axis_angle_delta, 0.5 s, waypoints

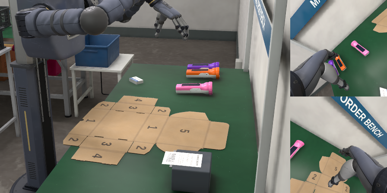R 563 -21 1088, 0 0 -100, 100 0 0, 96, tips 15 -12 123, 21 106 124, 4 106 125, -13 107 122, -28 104 102. L 439 349 1027, 0 0 -100, -100 0 0, 96, tips 15 12 123, 21 -106 124, 4 -106 125, -12 -107 122, -28 -104 102. Base. Camera 1000 -1583 1478, -31 88 -37, 94 33 -1

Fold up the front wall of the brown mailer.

right position: 0.0 0.1 0.0; rotation: -0.76 -0.64 -0.10 0.1
left position: -0.1 0.1 0.0; rotation: -0.21 -0.98 0.08 0.1
base: -0.2 0.0 -11.8
